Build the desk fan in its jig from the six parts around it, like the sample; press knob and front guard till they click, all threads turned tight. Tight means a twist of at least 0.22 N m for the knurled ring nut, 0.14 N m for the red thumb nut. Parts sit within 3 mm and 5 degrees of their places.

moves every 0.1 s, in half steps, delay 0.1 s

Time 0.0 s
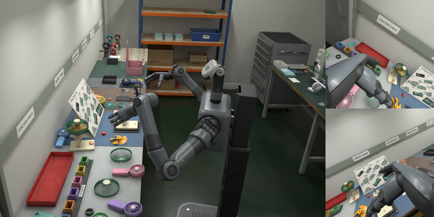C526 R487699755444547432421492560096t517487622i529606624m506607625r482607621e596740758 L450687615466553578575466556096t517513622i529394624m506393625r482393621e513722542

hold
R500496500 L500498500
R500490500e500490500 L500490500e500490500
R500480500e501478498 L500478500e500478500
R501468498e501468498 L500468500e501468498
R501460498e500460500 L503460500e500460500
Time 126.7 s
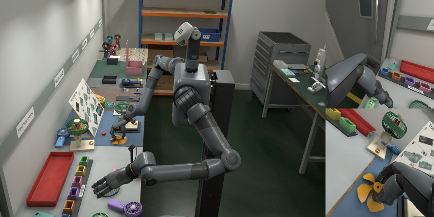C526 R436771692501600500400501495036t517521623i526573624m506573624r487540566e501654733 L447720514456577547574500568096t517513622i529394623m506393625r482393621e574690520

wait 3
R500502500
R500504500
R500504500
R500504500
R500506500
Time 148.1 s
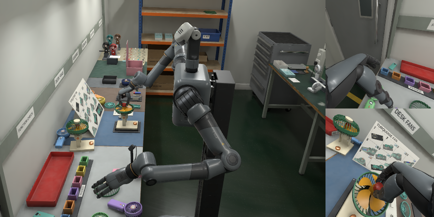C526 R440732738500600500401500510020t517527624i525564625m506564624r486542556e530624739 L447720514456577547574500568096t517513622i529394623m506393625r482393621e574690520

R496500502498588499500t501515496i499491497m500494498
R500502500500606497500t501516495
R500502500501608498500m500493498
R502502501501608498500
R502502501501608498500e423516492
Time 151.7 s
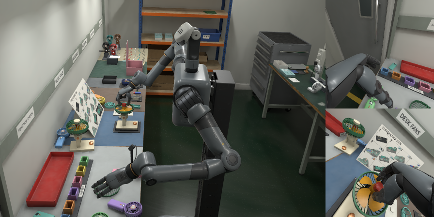C526 R440732738500600500400500500035t517521623i526572625m506572624r487540567e530625739 L447720514456577547574500568096t517513622i529394623m506393625r482393621e574690520

R500500500499474502500e502512504
R502498501500474500500
R503500502500474500500
R497498500499474502500
R500502500500474500500
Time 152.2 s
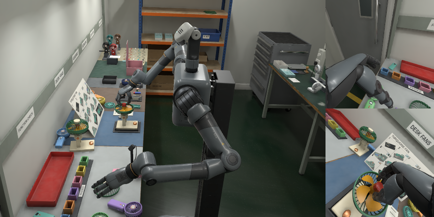C526 R440732738500600501403500475035t517521623i526572625m506572624r487540567e530627739 L447720514456577547574500568096t517513622i529394623m506393625r482393621e574690520

R498500499500452500500
R500500500500418500500
R500500500500398500500
R500500503500390500500
R499500502501388498500
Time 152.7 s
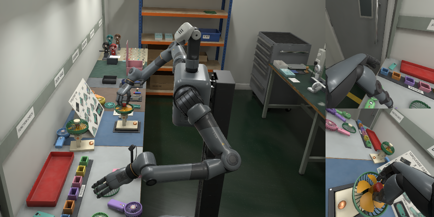C526 R440732738499600500435500424035t517521623i526572625m506572624r487540567e523635740 L447720514456577547574500568096t517513622i529394623m506393625r482393621e574690520

R500500500501388498500
R500500500501390498500
R500500500501390498500e412528463
R497498500501388498500
R497498500501388498500
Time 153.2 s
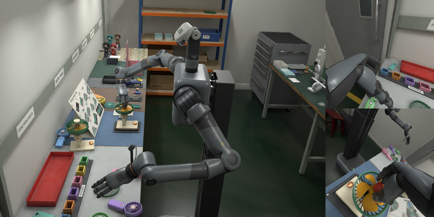C526 R441733739500600500532500405035t517521623i526572625m506572624r487540567e502648734 L447720514456577547574500568096t517513622i529394623m506393625r482393621e574690520

R497500500501418498500
R497498500501462498500
R500498500502490501500
hold
R502500501500500500500
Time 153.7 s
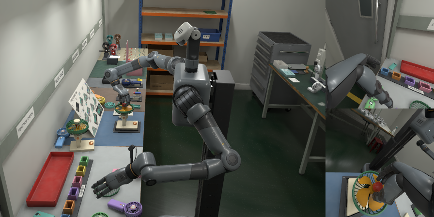C526 R440732739500600500579500439035t517521623i526572625m506572624r487540567e492648729 L447720514456577547573500568096t517513622i529394623m506393625r482393621e574690520

hold
Ri500499500
Rt500505500i500495500m500495500
R500500500500502500500
Ri500495500
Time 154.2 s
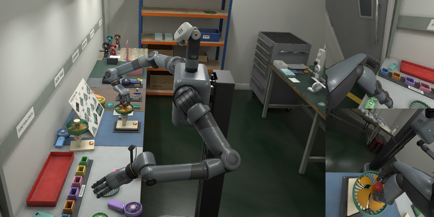C526 R440732739500600500579500439035t517521623i526572625m506572624r487540567e492648729 L447720514456577547574500568096t517513622i529394623m506393625r482393621e574690520

R502498501500502500500t500504500i499495500m500495500
Rt500503500i500495500m500495500
R500500500500502500500t500504500i499494500m500495500
Rt500502499i500498499m500499499
R500500500500502500500t501508498i500496498m500497498r500500498
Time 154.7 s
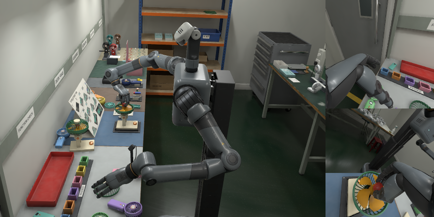C526 R440732739500600500578500437022t517527624i525565625m506565625r487540567e492648729 L447720514456577547574500568096t517513622i529394623m506393625r482393621e574690520

Rt501513496i500494497m500495497r500500497
R497500500500502500500t501510498i500495499m500496499
R498500499500530500500t501510498i500495499m500495499r500500497
R501500498500574500500i500494499r500500497e535494520
R501500498500602500500
